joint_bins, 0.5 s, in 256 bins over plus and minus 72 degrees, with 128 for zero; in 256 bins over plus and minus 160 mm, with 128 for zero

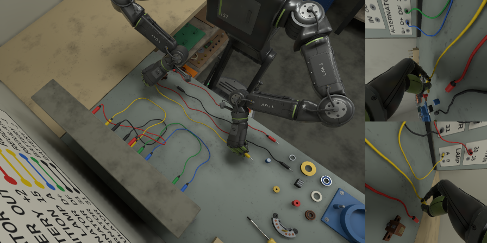R joints 92 28 -123 121 40 -103 88, 428 -213 46, 1 -64 -77, 100 -1 2, 1, tips 14 36 124, 16 59 125, 6 45 63, -10 42 57, -21 41 52. L joints 78 52 -110 123 17 -102 63, 436 325 47, 3 73 -68, -100 3 -1, 1, tips 13 -36 125, 15 -59 126, 7 -45 63, -10 -43 56, -22 -42 51. Torso joints 458. Base. Camera 732 302 922, -26 -27 -93, -64 77 -5

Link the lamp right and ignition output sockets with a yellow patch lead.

130 128 129 131 130 127 128 0 128 128 128 128 128 128 128 127 129 128 128 129 128 128 129 130 129 127 131 129 126 128 1 128 128 128 128 128 128 128 128 129 128 128 129 128 128 129 128 128 128 128
